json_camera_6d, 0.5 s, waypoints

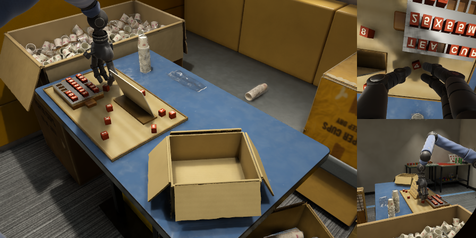R -312 -171 1312, -3 78 63, -73 -45 52, 24, tips 0 -24 177, 15 23 178, -15 22 178. Base. Camera 1492, 0 -78 -62
{"arm": {"position": [-0.312, -0.171, 1.312], "rotation": [-0.686, 0.443, -0.577, -0.727, -0.447, 0.521], "gripper": 0.024, "thumb": [0.000, -0.024, 0.177], "index": [0.015, 0.023, 0.178], "middle": [-0.015, 0.022, 0.178]}, "base": [0.000, 0.000, 0.000]}

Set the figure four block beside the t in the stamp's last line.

{"arm": {"position": [-0.311, -0.161, 1.319], "rotation": [-0.678, 0.454, -0.578, -0.735, -0.437, 0.519], "gripper": 0.024, "thumb": [0.000, -0.024, 0.177], "index": [0.015, 0.023, 0.178], "middle": [-0.015, 0.022, 0.178]}, "base": [0.000, 0.000, 0.000]}
